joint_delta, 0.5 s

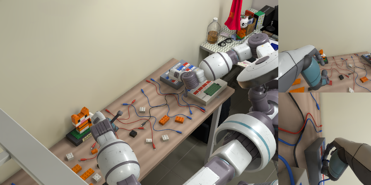R joints 107 51 -104 113 8 -87 47, 770 -328 52, 27 -77 -58, 96 26 10, 0, tips 24 45 133, 32 70 136, 8 56 78. L joints 60 91 -27 115 107 -46 30, 638 399 277, 0 -58 -82, -100 0 0, 8, tips 25 -38 133, 26 -78 135, 9 -54 93. Torso joints 421. Camera -244 1157 1560, 50 -54 -68, -74 -67 -1

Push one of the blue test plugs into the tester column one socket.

R501500500499502501496505t500495500i501506500m500499505 L500500500500500500500501t500501500i500499501m500500501
